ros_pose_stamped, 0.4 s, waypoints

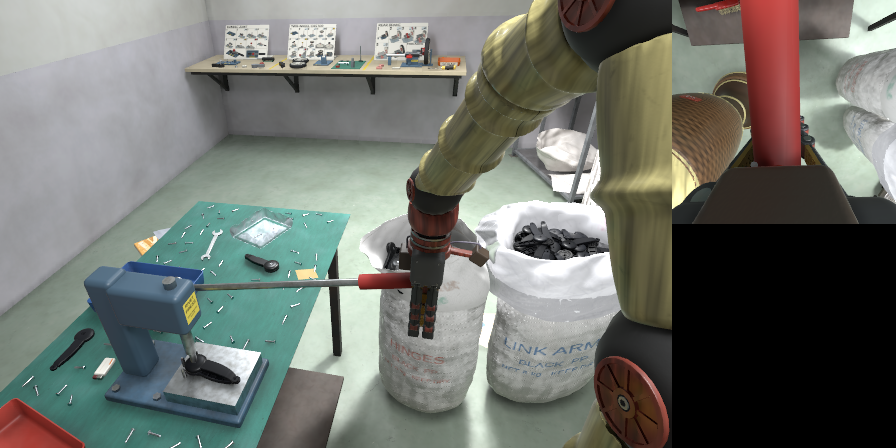R 321 -316 957, 0 2 -100, 34 -94 -2, 17. Base. Camera 123 234 1532, 48 -70 -53, -84 -55 -4
pose: {position: {x: 0.3206, y: -0.3165, z: 0.9571}, orientation: {x: -0.985, y: -0.171, z: -0.002, w: 0.008}}
gripper: {position: 0.0175}
base: {forward: 0.0000, left: 0.0000, turn_left: 0.000}

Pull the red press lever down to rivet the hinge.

pose: {position: {x: 0.3173, y: -0.3156, z: 0.9482}, orientation: {x: -0.985, y: -0.171, z: -0.001, w: 0.007}}
base: {forward: -0.0001, left: 0.0002, turn_left: 0.000}
